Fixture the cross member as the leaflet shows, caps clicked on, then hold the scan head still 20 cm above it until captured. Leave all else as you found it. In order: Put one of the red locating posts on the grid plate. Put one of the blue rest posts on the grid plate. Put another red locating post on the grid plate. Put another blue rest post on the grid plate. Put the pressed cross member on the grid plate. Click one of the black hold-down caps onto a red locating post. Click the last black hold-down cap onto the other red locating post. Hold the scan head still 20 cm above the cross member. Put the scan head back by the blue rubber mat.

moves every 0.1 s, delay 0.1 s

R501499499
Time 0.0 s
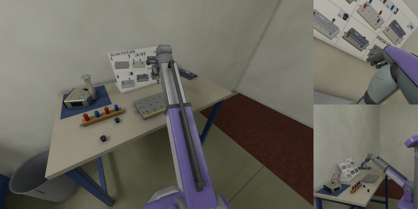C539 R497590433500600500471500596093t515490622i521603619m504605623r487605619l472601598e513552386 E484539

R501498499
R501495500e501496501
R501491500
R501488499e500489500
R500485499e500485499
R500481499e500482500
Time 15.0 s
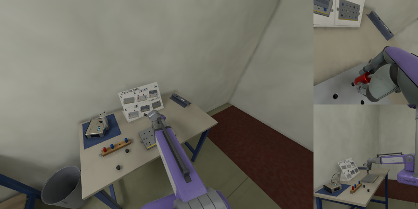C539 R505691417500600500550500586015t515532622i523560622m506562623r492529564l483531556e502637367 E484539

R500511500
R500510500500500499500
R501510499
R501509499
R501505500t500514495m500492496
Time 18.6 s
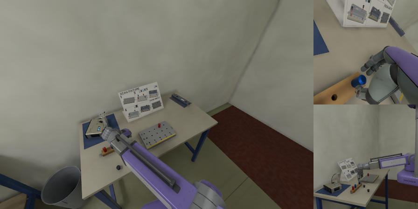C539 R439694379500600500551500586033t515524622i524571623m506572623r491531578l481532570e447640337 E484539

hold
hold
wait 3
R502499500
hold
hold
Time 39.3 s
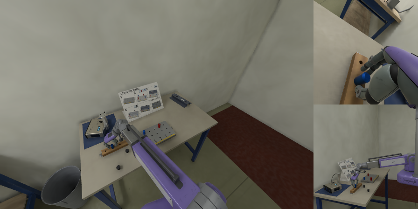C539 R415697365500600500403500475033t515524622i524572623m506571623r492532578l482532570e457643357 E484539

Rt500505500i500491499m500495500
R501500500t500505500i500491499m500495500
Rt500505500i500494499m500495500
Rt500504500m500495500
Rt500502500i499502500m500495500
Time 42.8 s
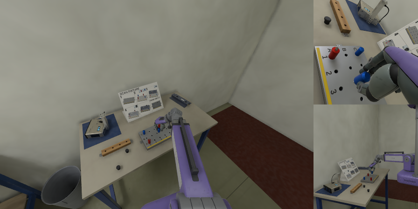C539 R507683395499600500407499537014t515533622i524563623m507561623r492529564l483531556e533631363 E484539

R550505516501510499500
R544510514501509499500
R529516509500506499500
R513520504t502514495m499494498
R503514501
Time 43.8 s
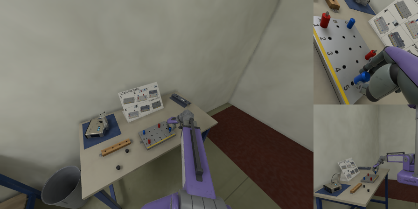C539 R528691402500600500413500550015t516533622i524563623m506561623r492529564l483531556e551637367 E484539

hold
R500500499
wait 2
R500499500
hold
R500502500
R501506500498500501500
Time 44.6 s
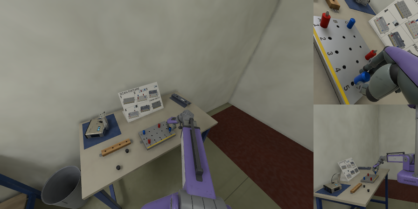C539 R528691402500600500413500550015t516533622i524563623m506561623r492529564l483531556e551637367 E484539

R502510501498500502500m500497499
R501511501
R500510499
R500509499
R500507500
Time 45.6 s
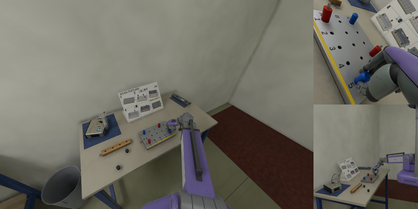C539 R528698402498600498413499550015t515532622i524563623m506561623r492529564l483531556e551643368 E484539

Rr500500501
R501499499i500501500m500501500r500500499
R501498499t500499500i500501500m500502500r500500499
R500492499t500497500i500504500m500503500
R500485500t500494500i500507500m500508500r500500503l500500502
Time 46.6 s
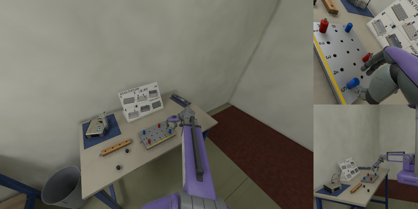C539 R529685402498600498413499550033t515524622i524572623m506572623r492530572l482531564e552634368 E484539

Rr500501503l500501503
Rr499501503
Rr499501503l500501502
Rr500500502l500501502
Rr500500502l500501502 B501496501
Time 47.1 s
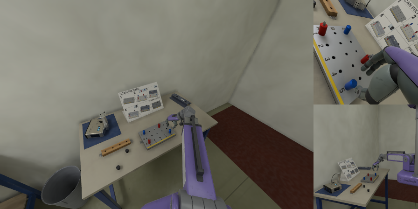C539 R528683402498600498413499550034t515523622i524572623m506572623r491532577l482532568e552631368 E484539

B502490504
Rl500500502 B503482506
B504475508
B505467511
B507461514
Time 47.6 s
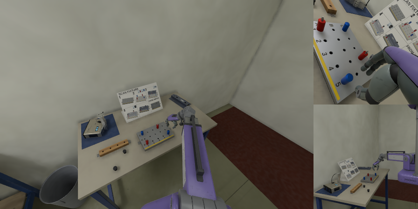C539 R529683402498600498413499550034t515523622i524572623m506572623r491531579l482532570e551631367 E484539

B508454516
B509449518
B510444519
B511440521
B512435523
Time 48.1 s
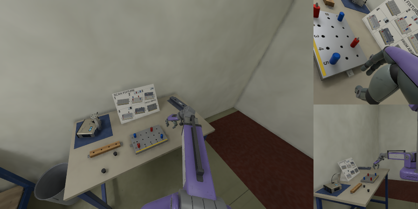C539 R529683402498600498413499550034t515523622i524572623m506572623r491531579l482532570e550631367 E484539

B512433523
B513430524
B513430524
B513430524
B513429525
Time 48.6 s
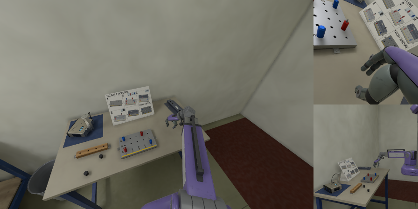C539 R528683402498600498413499550034t515523622i524572623m506572623r491531579l482532570e549631366 E484539

B513430524
B512432523
B512434523
B512439522
B511442520
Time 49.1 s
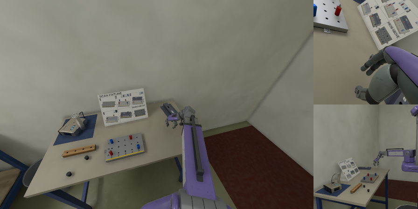C539 R528683402498600498413499550034t515523622i524572623m506572623r491531579l482532570e549631366 E484539

B509447518
B508451517
B507458515
B506465512
B505472510
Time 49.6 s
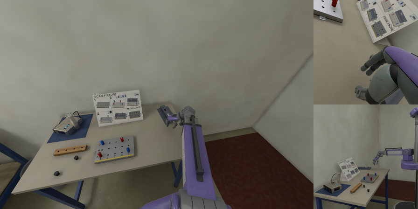C539 R528683402498600498413499550034t515523622i524572623m506572623r491531579l482532570e550631367 E484539

B504479508
B503486505
B501493502
hold
hold
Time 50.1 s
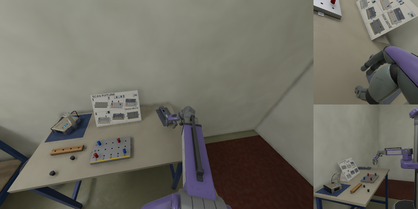C539 R528683402498600498413499550034t515523622i524572623m506572623r491531579l482532570e551631368 E484539

hold
hold
R500500506501497500500t500498500i500502500m500502500
R499500514503494500500t500495500i500505500m500506500
R498501522505490500500t500491500i500508500m500509500
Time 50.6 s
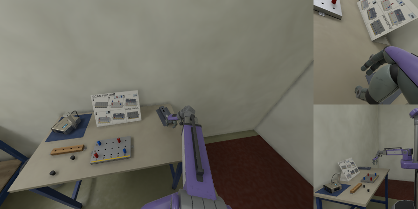C539 R528683404498600499412499547036t515522622i524573623m506573623r491531579l482532570e552631369 E484539

R497501527506487499500t500489500i500510500m500510500
R496501531506486499500t500489500i500510500m500510500
R496501533507485499500t500493500
R497501534508485500500
R497501533507485500500
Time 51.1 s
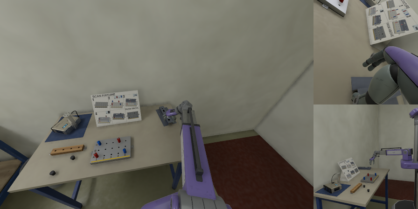C539 R526684420499599510403496524063t515509622i524586623m506587623r491531579l482532570e552633385 E484539

R497501533507485499500
R497501534508485499500
R497501533508485499500
R497501534507484499500
R496501533507484500500
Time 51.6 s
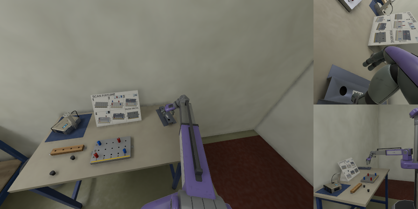C539 R524685439495597522400496494064t515508622i524587623m506587623r491531579l482532570e552634406 E484539

R497502533507485500500
R498505531507486499500
R498509528507488499500
R498515518505492500500
R499517508502496500500
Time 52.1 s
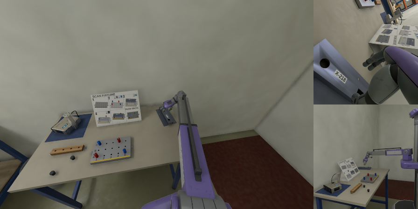C539 R522688456489594531405500469064t515508622i524587623m506587623r491531579l482532570e551637426 E484539

R500511502
hold
R500499499501500500500
R500498498
hold
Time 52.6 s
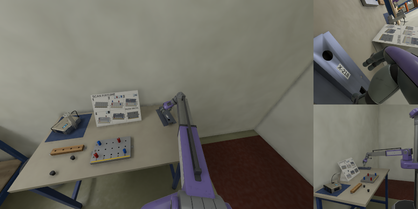C539 R522693457489594532406500467064t515508622i524587623m506587623r491531579l482532570e551641429 E484539

hold
hold
hold
R501498499
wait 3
R501507500
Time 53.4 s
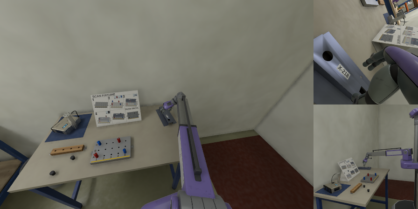C539 R522692457489594532406500467064t515508622i524587623m506587623r491531579l482532570e551641428 E484539

R501516501500499501500
R500521501
R500521500
R500518499
R501514498
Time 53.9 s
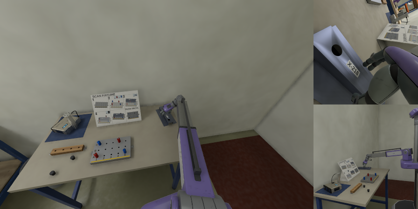C539 R522702458488594532406499466064t515508622i524587623m506587623r491531579l482532570e551649430 E484539

R501507498
R501501499
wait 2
R500500499t500503500i500493500m500497500
Rt500505500i500492500m500495500
Ri500493500m500495500
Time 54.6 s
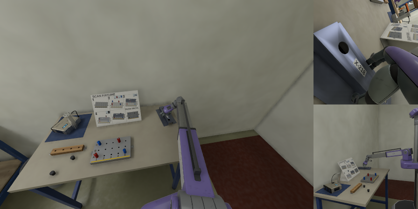C539 R522705458488594532406499466060t515510622i524583623m506586623r491531579l482532570e551652429 E484539

Ri500493500m500495500
Rt500502500m500495500
Rt500502500i500501500m500495500
Rt500503500m500495500
Rt500504500m500495500
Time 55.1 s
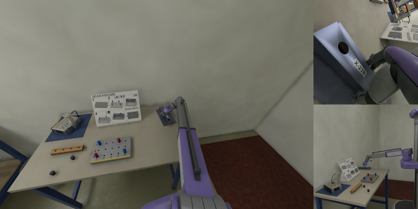C539 R522705458488594532406499466049t515515622i524579623m506578623r491531579l482532570e551652429 E484539

Rm501500500
Rt500508498i499495500m500495498r500499498l501500499
Rt501519496i499490500m500489497r500499496l501499496
Rt502526493i499485499m499484496l502499496
Rr500499496l502499496
Rt502527493i499486498m500484496r500499496l502500496
Rr500499496l501499496
R501497500t502527492r500499496l501499496
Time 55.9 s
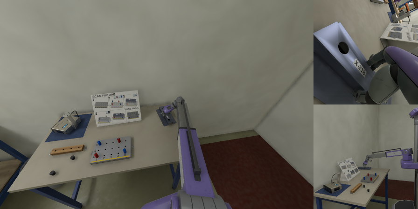C539 R522705458488594532406499466045t515517622i524577623m506576623r491530574l483531564e551652429 E484539

R500488499r500499496l500499496
R498477497500501500500r500499496
R490470490500504500500i498487498r500499496l500500498
R482468483500508500500r500500496
R472475474500513500500
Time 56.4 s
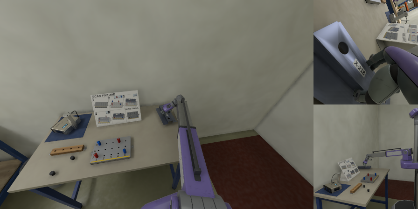C539 R521698456489594532405499469045t516517622i524576623m507576623r492528568l483530558e549646427 E484539

R463483467500516500500r500500496l500501499
R458488464501518500500
R458489464501519500500
R459489464500519501500
R459489464500518501500
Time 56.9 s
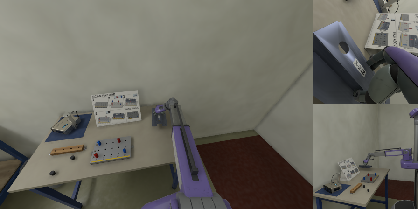C539 R502690440499594534400500498045t516517622i524576623m507576623r492528565l483531556e531639402 E484539

R458489464500518500500
R459490464500518500500
R458489464501518501500
R459489464501518501500
R458489464500519500500
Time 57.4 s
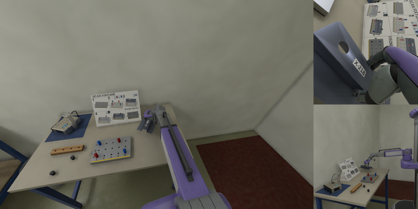C539 R480686422511594533405500532045t516517622i524576623m507576623r492528565l483531556e508635375 E484539

R458489464500519500500
R458489464500519501500
R459489464500519501500
R459489465500518501500
R459489465500518500500
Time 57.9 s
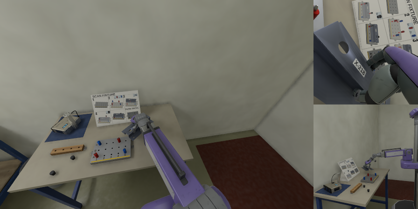C539 R458682403521594527422500563045t516517622i524576623m507576623r492528565l483531556e484632353 E484539

R460489465500519500500
R460489465500519501500
R460490466500519501500
R459489466500519500500
R459489466500519500500
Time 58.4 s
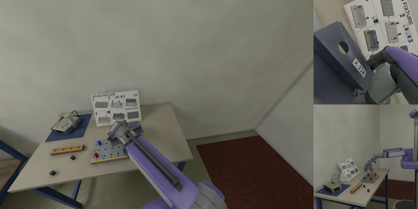C539 R436678384529594519448499585045t516517622i524576623m507576623r492528565l483531556e458628335 E484539

R460490466500518500500
R462495468499517500500
R466501471499516500500t500528492i499487498m499485495r500501498
R479510482499510500500
R492516492499504500500
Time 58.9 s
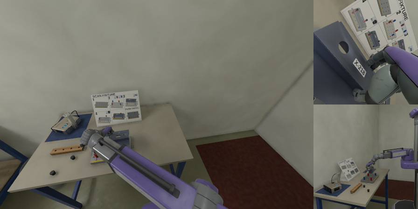C539 R416676366533594509478499598045t517517622i524576623m507576623r492528565l483531556e431627323 E484539

R499511498
R501502499
R501498499
hold
hold
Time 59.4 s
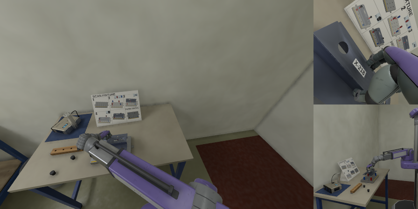C539 R413681364534594507482500598045t516517622i524576623m507576623r492529564l483531556e427631322 E484539

hold
hold
R502496500
hold
Rt499528492m499485496
hold
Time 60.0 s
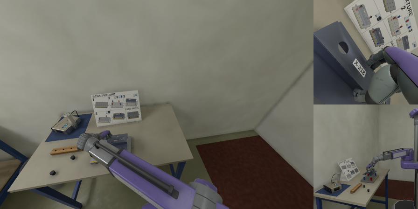C539 R414681364534594507482500598045t516517622i524576623m507576623r492529564l483531556e428631322 E484539

hold
R500503500500500499500
R500508501499500498500
R500510500
R500509500
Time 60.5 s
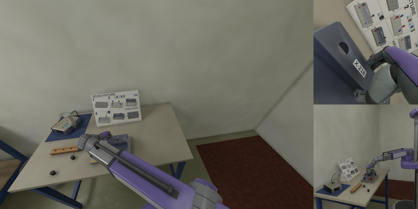C539 R414684365536593506482501598045t515517622i524576623m506576623r492529564l483531556e427633323 E484539

R501509499
R501507499
R501503499
hold
hold
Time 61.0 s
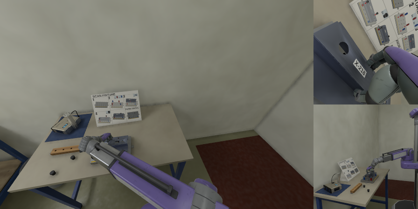C539 R413689365536593506482501598047t516515622i524577623m507577623r492529564l483531555e426638323 E484539

R501499500t500514497i500494499m500492498r500500499
Rt501500500i500499500m501500500r500500499l500500499
Rt500499500i500501500m500501500r499500500l500500499
Rr499500500l500500501
R501498499t499500500i500501500m499501500r501500500l500500501
R501496499i500501500m500501500r501500500
R501489500t500496500i500505500m500505500l500500501
R500479499t500494499i500508500m500508499r499500503l500499505
R492471495500498501500m500506499r499501510l500500509
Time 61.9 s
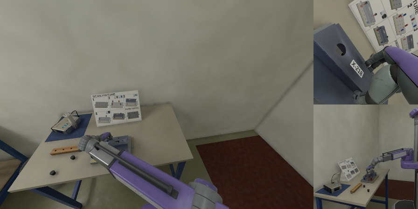C539 R413686365535593506482501598054t515513622i524581623m506581623r492529565l482531556e426636323 E484539

R482469490499495502500t500498500i499503500l500501510
R470480484498492504500i499500500l500501506
R460495479497489505500r500501503l500502504
R454504476497487505500r500501503l500501502
R454505476497488505500l500501502
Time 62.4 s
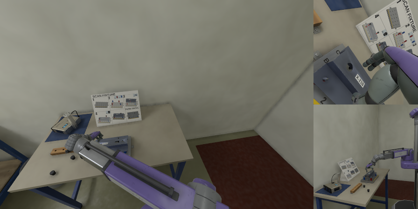C539 R398677357529595507468503595062t515509622i523586623m506586622r492530576l482532567e420626318 E484539

R454506476496488506500l500500502
R455506476496487506500l500500503
R455506476497487506500
R454506476497488506500
R454506476496488506500
